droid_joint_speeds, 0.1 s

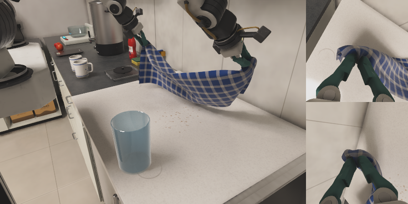R joints 16 42 0 90 63 9 -13, 643 -315 247, 70 -5 -71, -64 -49 -60, 3. L joints -2 30 3 110 -44 9 60, 564 157 227, 55 5 -83, 22 -97 10, 3. Torso joints 849. Camera 148 -701 430, 41 79 -47, 87 -48 -5

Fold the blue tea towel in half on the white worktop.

[0.19, 0.10, 0.04, -0.12, 0.21, 0.13, 0.21, 0.92, 0.21, 0.13, 0.09, -0.30, -0.15, 0.02, -0.43, 0.93, 0.000]
